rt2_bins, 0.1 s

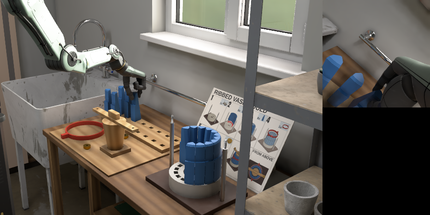R 766 78 156, 4 -10 -99, 97 -25 6, 10, tips 19 34 148, 21 74 150, 8 53 82, -13 48 73. Camera -701 -1155 814, 75 56 -35, 59 -80 0

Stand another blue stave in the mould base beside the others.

0 128 128 132 128 128 128 255 128 128 128 128 128 128 128 128 128 128 128 128
